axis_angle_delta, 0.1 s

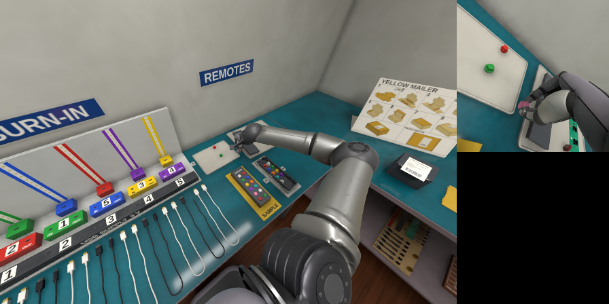R 505 -395 60, 0 0 -100, 95 -30 0, 2, tips 13 29 105, 13 50 106, 5 37 58, -8 34 52. Base. Head -36 47. Camera 116 -49 591, 55 -40 -73, -59 -81 0

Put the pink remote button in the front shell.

position: -5.7 -1.9 1.1; rotation: 0.54 0.41 0.74 0.1; gripper: 0.1; thumb: 0.1 0.5 -0.1; index: 0.0 -0.4 -0.2; middle: 0.0 0.0 0.0; ring: 0.0 0.0 0.0
base: 0.0 0.0 0.0
